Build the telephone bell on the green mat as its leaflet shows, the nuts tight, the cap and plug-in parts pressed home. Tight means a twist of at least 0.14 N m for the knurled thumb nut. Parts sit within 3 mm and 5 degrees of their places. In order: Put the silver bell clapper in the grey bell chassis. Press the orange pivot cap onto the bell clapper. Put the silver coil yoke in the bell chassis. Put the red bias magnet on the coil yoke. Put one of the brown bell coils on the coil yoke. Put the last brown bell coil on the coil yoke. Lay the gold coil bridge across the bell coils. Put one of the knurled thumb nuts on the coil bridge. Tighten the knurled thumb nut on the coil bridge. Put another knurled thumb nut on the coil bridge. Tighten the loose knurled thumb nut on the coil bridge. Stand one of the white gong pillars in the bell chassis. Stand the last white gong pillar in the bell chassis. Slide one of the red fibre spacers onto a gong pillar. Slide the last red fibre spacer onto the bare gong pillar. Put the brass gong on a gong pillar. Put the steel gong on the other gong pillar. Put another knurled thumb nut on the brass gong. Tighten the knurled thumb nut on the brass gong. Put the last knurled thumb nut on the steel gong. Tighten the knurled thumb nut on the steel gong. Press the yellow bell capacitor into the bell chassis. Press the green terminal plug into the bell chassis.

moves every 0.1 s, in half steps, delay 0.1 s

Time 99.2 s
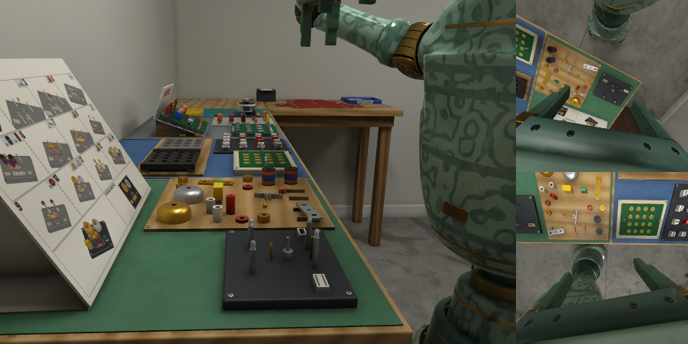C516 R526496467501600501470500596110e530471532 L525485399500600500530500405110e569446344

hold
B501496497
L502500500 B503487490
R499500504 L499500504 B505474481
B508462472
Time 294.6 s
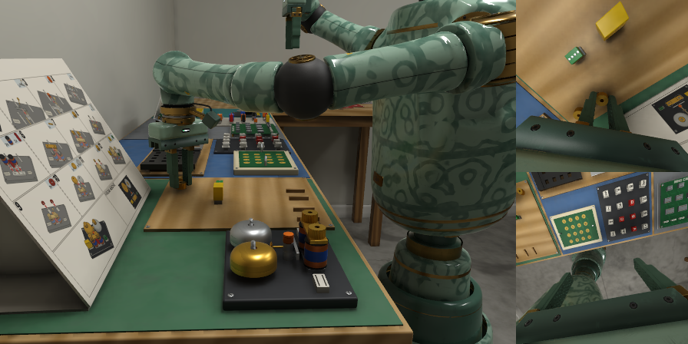C516 R518497533501600500494500600110e538471595 L457565446500600499428499430021e513512401

L531432435500488500500
L540440413500486500500
L543456405500484498500
L545476403500484498500
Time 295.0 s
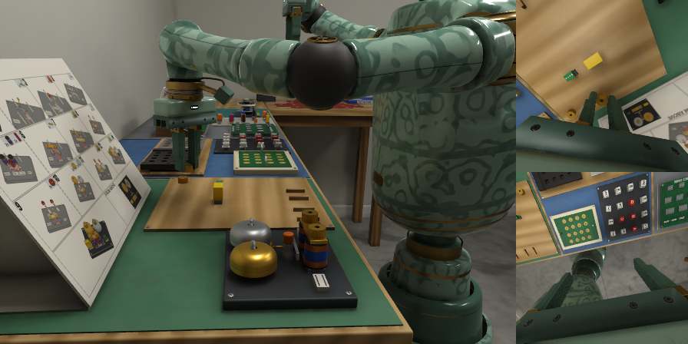C516 R518497533501600500494500600110e538471595 L464552431499600499435499424021e517506386

L545490403500484498500
L546498400500482498500
L544500401500482498500
L545500403500484498500
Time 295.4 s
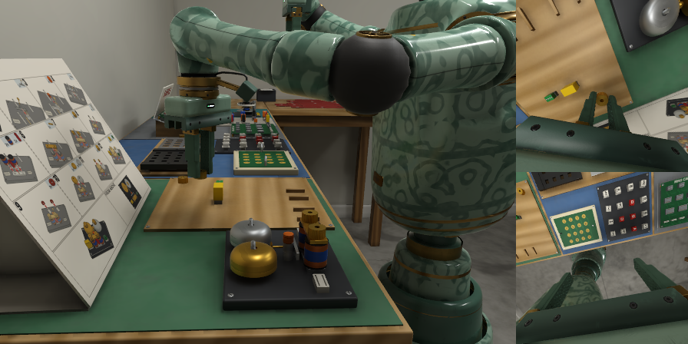C516 R518497533501600500494500600110e538471595 L474550407500600499446499416021e531506363

L545500403500484500500
L545500403500484500500
L544498401500484498500
L545498403500482498500
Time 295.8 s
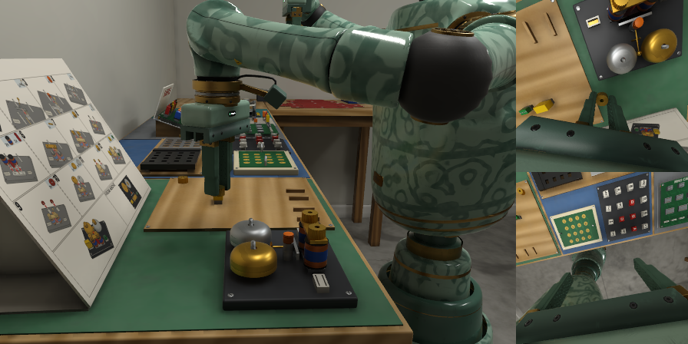C516 R518497533501600500494500600110e538471595 L483550389499600500455499410021e542506353

L545500403500482500500
L543500407500484500500
L538500414500486500500
L527506438498490500500
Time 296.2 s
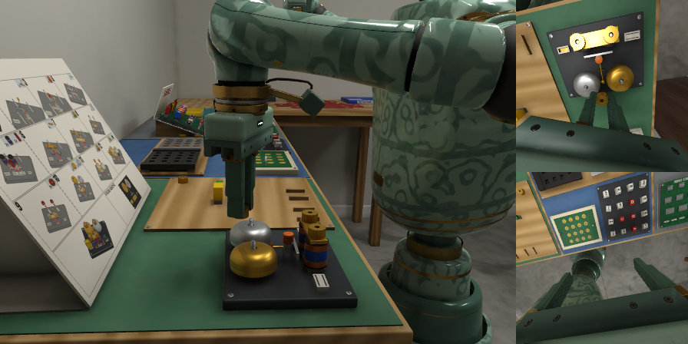C516 R518496533501600500494500600110e538471595 L492551368500600500467500406021e557504343

L517512463498494498500
L509510480500496498500
L505504491
hold
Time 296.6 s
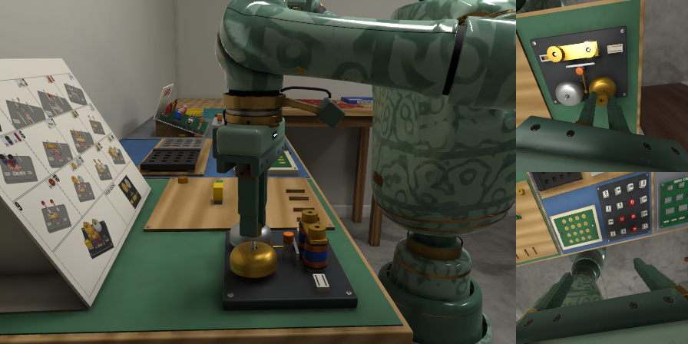C516 R518497533501600500494500600110e538471595 L495552360501600500471500404021e564504341

hold
hold
L500502502
L500506502
L500510500
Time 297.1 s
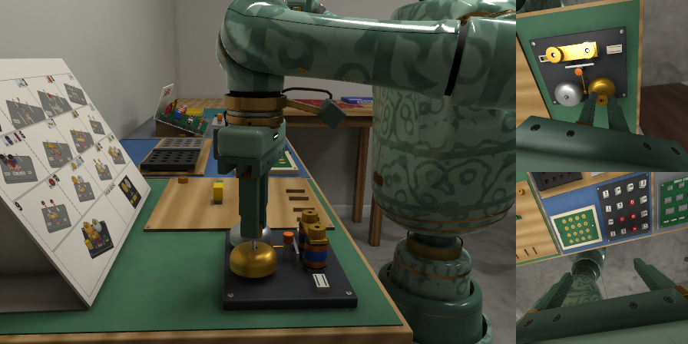C516 R518497533501600500494500600110e538471595 L495553360500600500471500404021e564504341

L500512500
L502512500
L502510500
hold
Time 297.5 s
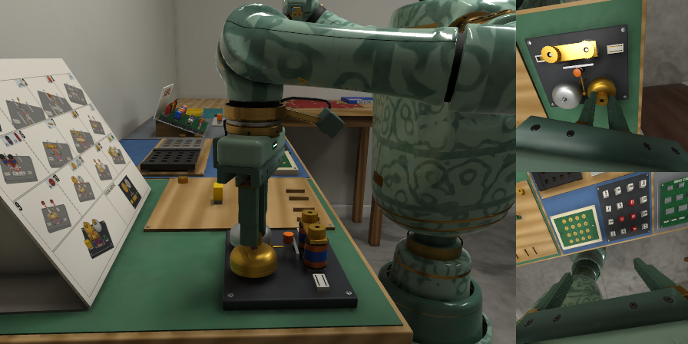C516 R518497533501600500494500600110e538471595 L495556360501600500471500404021e565505341

hold
hold
L500502500498542500500
L500502500498586500500
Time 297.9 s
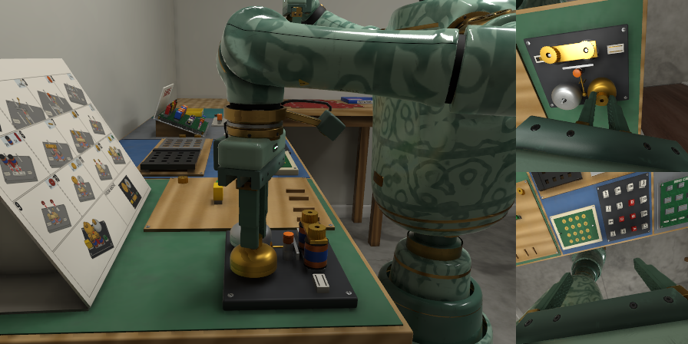C516 R518497533501600500494500600110e538471595 L495556360500600500460500408021e564504341

L500502500500604500500
L500502500500604500500
L500502500500606500500
L500502500500606500500
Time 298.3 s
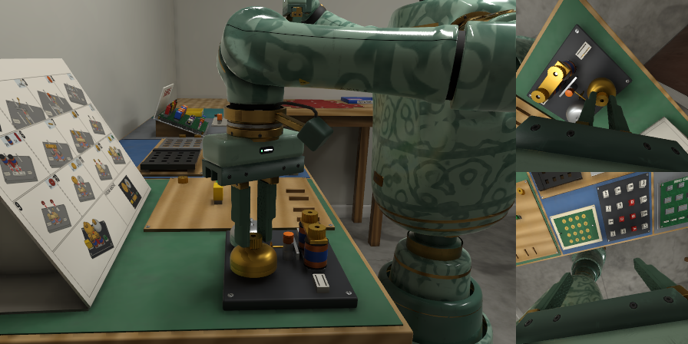C516 R518497533501600500494500600110e538471595 L495556360500600499407500462021e564503341

L502502500500604500500
L502502500500604500500
L502502500500606500500
L502502500500606500500
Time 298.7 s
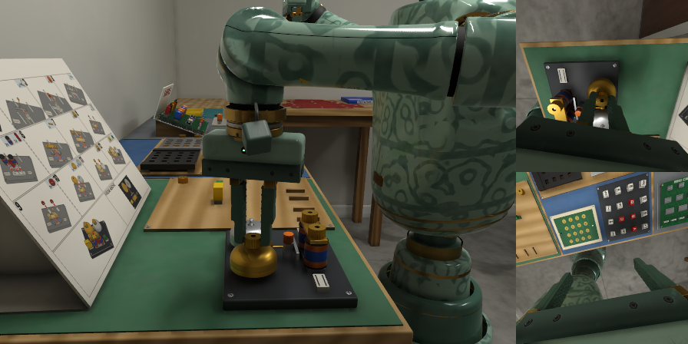C516 R518497533501600500494500600110e538471595 L495556360500600500404500529021e565502340

L502502500500604500500
L502502500500606500500
L502502500500606500500
L502502500500606500500
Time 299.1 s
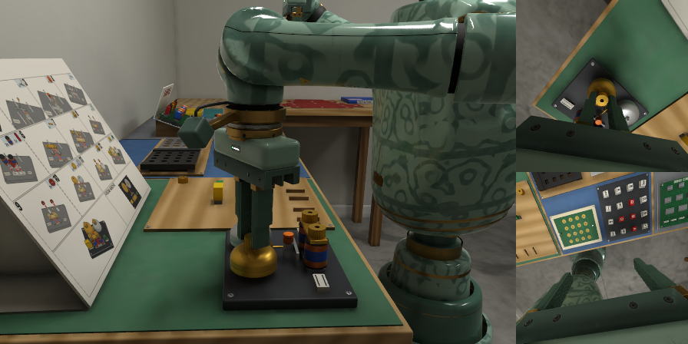C516 R518497533501600500494500600110e538471595 L495556360500600500461500592021e565501340

L502502500500606500500
L502502500500604500500
L502502500498604500500
L502502500498606500500e498488500
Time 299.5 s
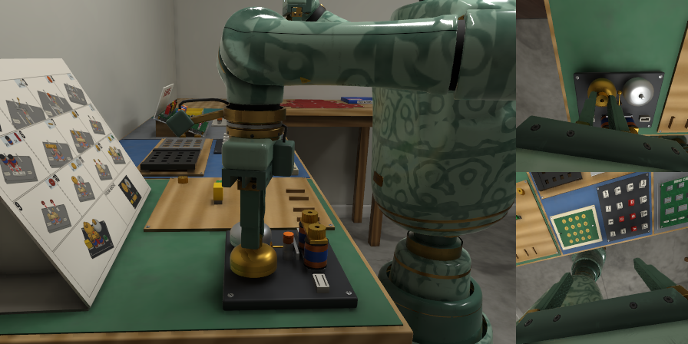C516 R518497533501600500494500600110e538471595 L495556360500600499537501593021e565500340

L502502500500606500500
L502502500500606500500
L502502500500604498500
L502502500500604498500
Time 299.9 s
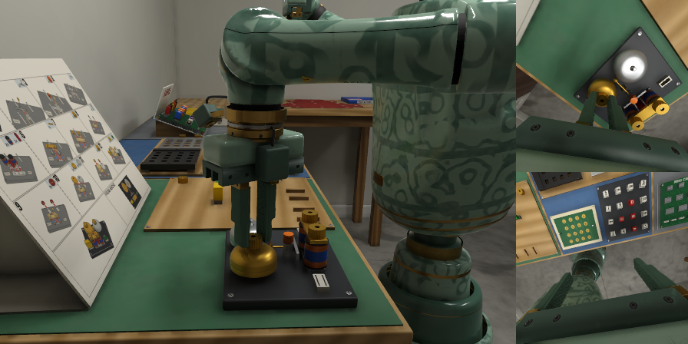C516 R518497533501600500494500600110e538471595 L495556360500600500592500540021e564498340

L502502498500604500500
L502502498500604500500
L502502498498604500500
L500502498498606500500
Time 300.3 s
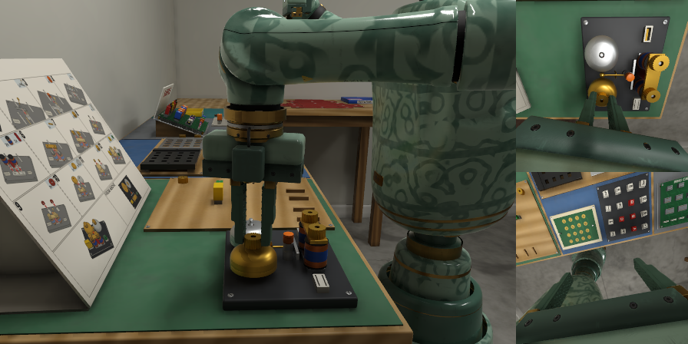C516 R518497533501600500494500600110e538471595 L495556360500600500593500464021e565498340

L500502498500606500500
L500502498500598500500
L500502498498562500500
hold
